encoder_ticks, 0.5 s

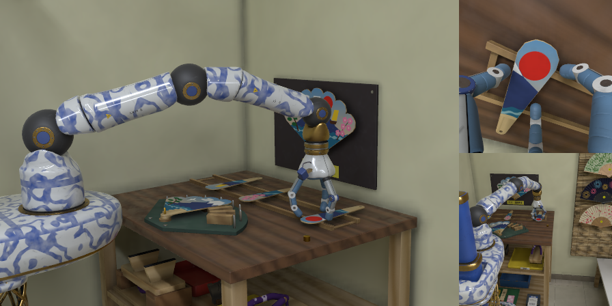R joints 30 67 16 46 -17 69 -103, 640 -265 28, 0 -1 -100, 8 100 -1, 74, tips 0 -46 146, 39 22 146, -38 22 146. Torso joints 524. Base. Camera -391 -1358 473, 56 80 -19, 82 -58 -3
2393,2810,2230,2567,1860,2832,875,74,0,-46,146,39,22,146,-38,22,146,524,0,0,2048

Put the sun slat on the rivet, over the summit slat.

2392,2820,2228,2564,1859,2822,875,77,0,-47,146,40,23,146,-39,23,146,524,0,0,2048
